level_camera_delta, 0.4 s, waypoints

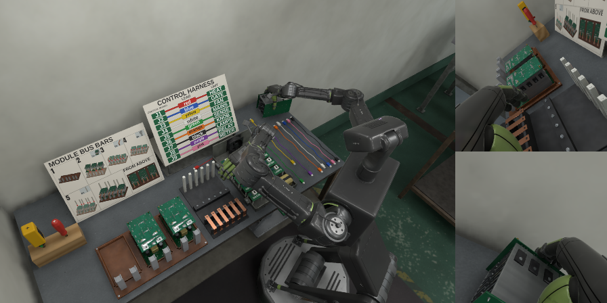R 298 1249 1387, -7 99 15, -36 -17 92, 90, tips 15 -6 124, 20 103 125, 4 95 125, -13 96 122, -28 105 101. L 81 1163 844, -15 99 -7, 81 16 56, 96, tips 16 21 118, 21 -115 119, 4 -116 120, -13 -116 116, -28 -112 96. Base. Camera 1339, 4 78 63, 100 -5 0

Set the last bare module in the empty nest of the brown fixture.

R501496499500500500486t498540500i500478504m500485499r501491501l500500500 L500500500t500500500i500500499m500500500r500500500l500500500 B500500500
